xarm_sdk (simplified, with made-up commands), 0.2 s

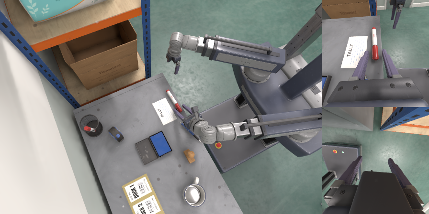R 385 -446 776, 0 0 -100, 0 -100 0, 80. L 499 -167 871, 4 -80 -60, -100 -6 0, 40. Camera 787 113 1876, -19 -31 -93, -89 45 4
right.set_servo_cartesian([385.2, -446.3, 775.7, -180.0, 0.0, 0.0])
right.set_gripper_position(850)
left.set_servo_cartesian([499.5, -166.8, 870.8, 179.6, -53.0, -86.5])
left.set_gripper_position(424)

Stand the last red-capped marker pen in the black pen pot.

right.set_servo_cartesian([385.2, -446.2, 775.4, -180.0, 0.0, 0.0])
left.set_servo_cartesian([499.4, -167.8, 867.4, 179.8, -52.0, -86.7])
